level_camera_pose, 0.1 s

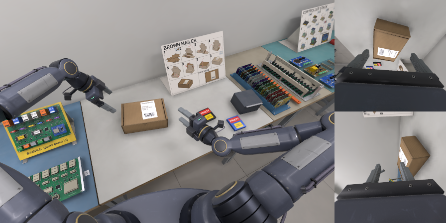R 63 565 421, -61 18 77, 11 98 -14, 50. L -256 542 485, 44 89 16, -35 0 94, 110. Base. Head -10 52. Camera 1543, 0 79 62, 100 0 0
R516641355439518577511598486050 L436636371544589516465500594110 B500500500 E500500

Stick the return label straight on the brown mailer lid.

done
